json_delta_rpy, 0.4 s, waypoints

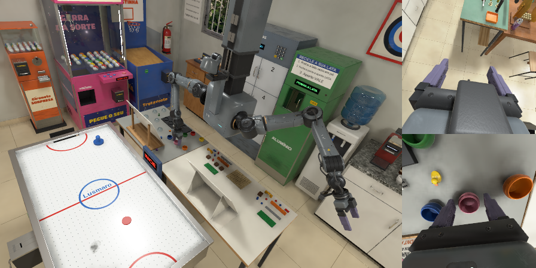R 106 -406 24, 0 0 -100, -9 100 0, 66. L -50 892 453, -10 70 -71, 99 14 0, 94. Base. Camera 968 933 1322, -52 -61 -60, -82 56 13

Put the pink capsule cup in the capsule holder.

{"right": {"position": {"x": 0.0, "y": -0.3, "z": 0.2}, "grip": 0.46}}
